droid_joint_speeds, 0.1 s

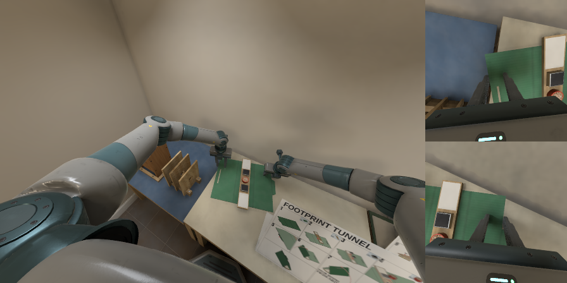R joints 69 24 -111 76 -124 45 66, 705 -131 17, 34 9 -94, 13 -99 -5, 40. L joints 68 25 -104 69 -103 57 58, 670 174 14, 6 -5 -100, 13 -99 6, 41. Torso joints 885. Base. Camera 131 29 812, 65 25 -72, 36 -93 0

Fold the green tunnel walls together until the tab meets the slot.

[0.05, 0.08, 0.05, 0.14, 0.01, 0.03, 0.05, 0.69, 0.06, 0.09, 0.02, 0.18, -0.01, 0.01, 0.08, 0.68, 0.000, 0.000, 0.000, 0.00]
